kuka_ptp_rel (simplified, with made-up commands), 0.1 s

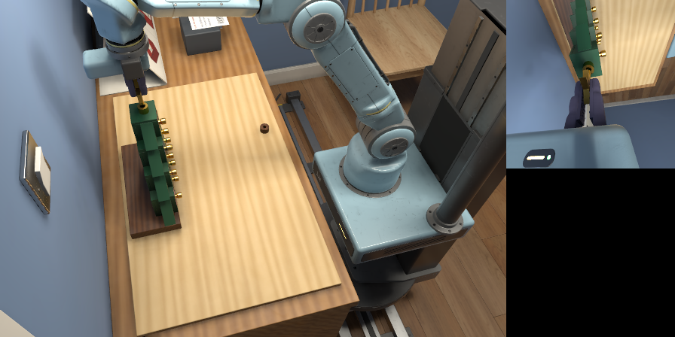R joints 4 28 3 55 -44 121 -133, 597 -28 1122, -1 -2 -100, -100 1 1, 7. Torso joints 381. Camera 552 618 1678, -16 -59 -79, -97 25 0

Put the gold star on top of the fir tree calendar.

PTP_REL {A1 0.13, A2 -0.20, A3 0.08, A4 0.83, A5 0.54, A6 -0.97, A7 0.52}
GRIP(0.2)
